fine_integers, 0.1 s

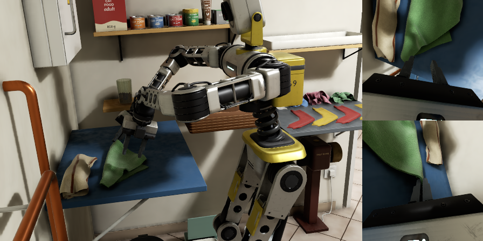R 537 -241 43, 64 54 -55, 67 -3 74, 3. L 477 43 101, 33 -12 -94, -94 -1 -33, 43. Base. Camera 483 1213 588, -14 -94 -31, -98 17 -5
53665,-24119,4274,16226,20459,13904,315,47680,4349,10089,-20719,21016,-4821,4284,0,0,0

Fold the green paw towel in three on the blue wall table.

53651,-24113,4276,16233,20465,13910,424,46325,952,9716,-21283,21057,-3735,4434,-10,-5,-1
